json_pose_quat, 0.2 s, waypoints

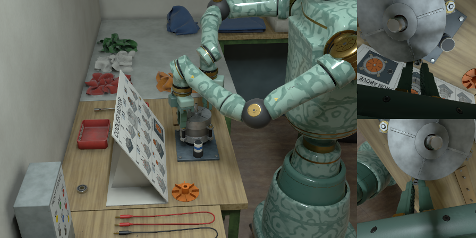R 439 -34 123, -1 1 -100, 96 -27 -2, 9. L 544 69 120, 2 0 -100, -25 97 -1, 14. Base. Camera 635 1354 946, -5 -84 -53, -100 7 -1
{"right": {"position": [0.439, -0.034, 0.123], "rotation": [0.008, -0.796, -0.605, 0.003], "gripper": 0.009}, "left": {"position": [0.544, 0.069, 0.120], "rotation": [0.007, -0.125, 0.992, -0.003], "gripper": 0.014}, "base": [0.000, 0.000, 0.000]}

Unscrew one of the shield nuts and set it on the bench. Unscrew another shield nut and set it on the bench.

{"right": {"position": [0.439, -0.034, 0.124], "gripper": 0.007}, "left": {"position": [0.542, 0.071, 0.120], "rotation": [0.007, -0.304, 0.953, -0.006], "gripper": 0.007}}
